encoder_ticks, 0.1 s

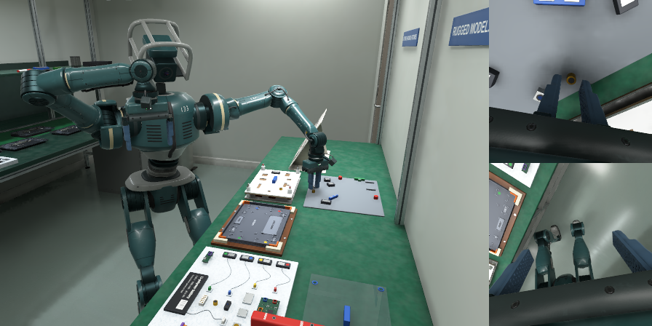R joints 130 37 -100 103 -56 97 -115, 392 -141 344, 0 0 -100, 0 -100 0, 110. L joints 20 103 -51 96 -79 59 -4, 300 575 37, 0 0 -100, 2 -100 0, 26. Torso joints 366. Base. Camera 1384 -361 616, -83 45 -32, 48 88 0
3524,2473,908,3218,1407,3155,737,110,2273,3222,1469,3143,1147,2715,2005,26,366,0,0,2048

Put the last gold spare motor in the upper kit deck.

3524,2473,908,3218,1407,3155,737,110,2269,3220,1470,3146,1137,2713,2014,26,366,0,0,2048
